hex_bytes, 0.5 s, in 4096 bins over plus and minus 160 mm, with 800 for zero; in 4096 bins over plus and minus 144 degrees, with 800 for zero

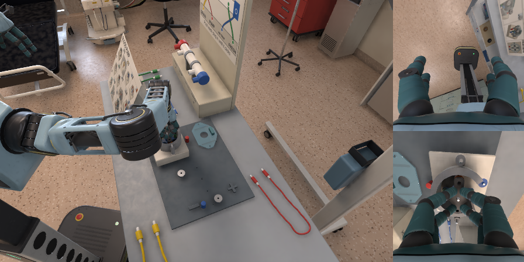R -122 734 589, 0 100 0, -91 0 -42, 3, tips 19 -9 130, 19 10 130, -19 10 130, -19 -12 130. L -694 492 802, 0 100 0, 99 0 -16, 112, tips 19 66 131, 19 -66 131, -19 -66 131, -19 66 131. Base. Camera 848, 0 78 63, 100 0 0

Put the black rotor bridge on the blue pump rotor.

80180385A800800800FFF800800800800800800800800800800800800800800800800800800000800800800800800800800800800800800800800800800
